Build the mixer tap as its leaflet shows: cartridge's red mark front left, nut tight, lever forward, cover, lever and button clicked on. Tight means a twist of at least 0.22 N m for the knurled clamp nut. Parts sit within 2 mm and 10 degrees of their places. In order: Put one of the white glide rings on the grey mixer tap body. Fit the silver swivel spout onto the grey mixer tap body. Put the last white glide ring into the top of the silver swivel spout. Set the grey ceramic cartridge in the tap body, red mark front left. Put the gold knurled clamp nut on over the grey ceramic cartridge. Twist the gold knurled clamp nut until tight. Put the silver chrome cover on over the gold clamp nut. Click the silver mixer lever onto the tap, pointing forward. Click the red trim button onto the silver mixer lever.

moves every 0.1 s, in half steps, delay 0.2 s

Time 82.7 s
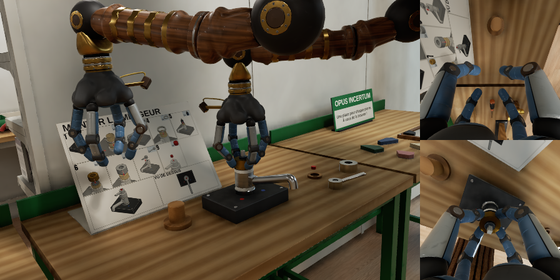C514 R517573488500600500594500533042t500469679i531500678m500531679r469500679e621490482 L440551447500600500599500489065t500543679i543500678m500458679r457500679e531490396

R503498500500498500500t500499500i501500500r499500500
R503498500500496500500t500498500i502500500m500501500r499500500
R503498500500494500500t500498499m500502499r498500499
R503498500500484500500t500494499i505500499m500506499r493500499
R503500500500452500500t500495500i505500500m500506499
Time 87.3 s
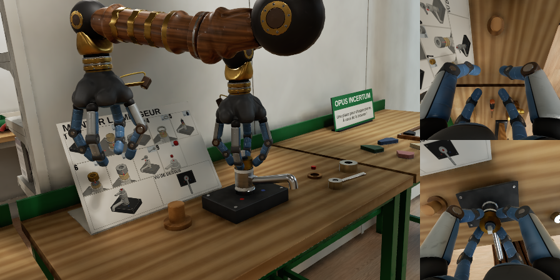C514 R517573488500600500595500469045t500468679i532500680m500533680r467500680e586444539 L441551447500600500599500489065t500543679i543500678m500458679r457500679e531490396

R503500500502548501500t500511494i484500492m500484492r518500492
R503498500502574501500t500512494i483501492m500484492r518500492
R503498500499592502500t500512494i482500491m500482491r519499491e535538490
R503498500499598502500t500514494i480501490m500480490r521499490
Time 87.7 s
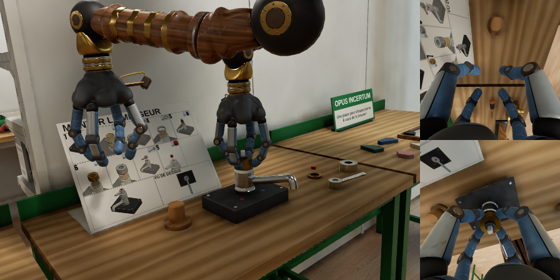C514 R517573488500600500587500450043t500469679i531500679m500532679r468500679e588446539 L440551447500600500599500489065t500543679i543500678m500458679r457500679e531490396

R503498500502598501500
R503498500502598501500
R501498498500598500500i480500490
R501498498500598500500
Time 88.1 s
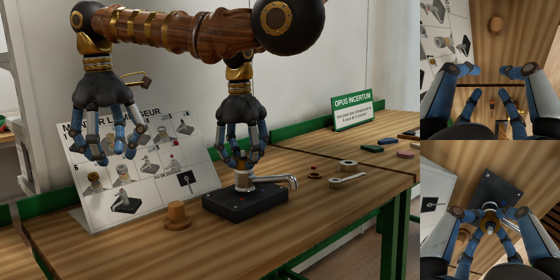C514 R517573488500600500521500402042t500470679i531500679m500532679r469500679e600459534 L441551447500600500599500489065t500543679i543500678m500458679r457500679e531490396

R501498498502598501500e532542465
R501498498502598501500
R501498498500598500500
R501498498500598500500e529540453
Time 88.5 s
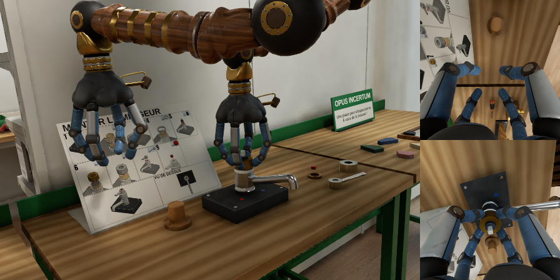C514 R517573488500600500456500410042t500470679i531500679m500532679r469500679e606467528 L441551447500600500599500489065t500543679i543500678m500458679r457500679e531490396

R501498498502598501500
R501498498502600501500
R501498498502600501500e521534444
R501498498502598501500
